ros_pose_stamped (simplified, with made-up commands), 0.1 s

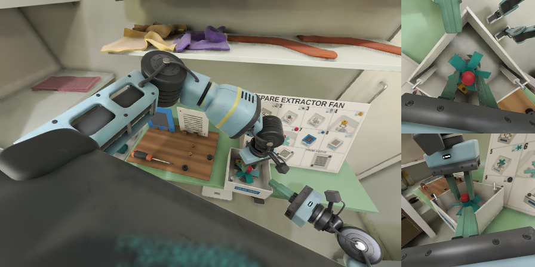R 388 -125 950, 47 84 -25, 87 -49 0, 0. L 426 -38 936, 0 0 -100, -67 74 0, 35. Base. Camera 115 33 1417, 61 27 -74, 41 -91 0
right_pose: {position: {x: 0.3883, y: -0.1246, z: 0.9495}, orientation: {x: -0.681, y: -0.400, z: -0.530, w: 0.309}}
right_gripper: {position: 0.0000}
left_pose: {position: {x: 0.4260, y: -0.0376, z: 0.9355}, orientation: {x: -0.358, y: 0.934, z: -0.001, w: 0.002}}
left_gripper: {position: 0.0350}
base: {forward: 0.0000, left: 0.0000, turn_left: 0.000}

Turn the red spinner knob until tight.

right_pose: {position: {x: 0.3880, y: -0.1255, z: 0.9459}, orientation: {x: -0.685, y: -0.402, z: -0.524, w: 0.308}}
left_pose: {position: {x: 0.4261, y: -0.0377, z: 0.9356}, orientation: {x: -0.359, y: 0.933, z: -0.001, w: 0.002}}
left_gripper: {position: 0.0206}
base: {forward: 0.0002, left: 0.0000, turn_left: 0.000}
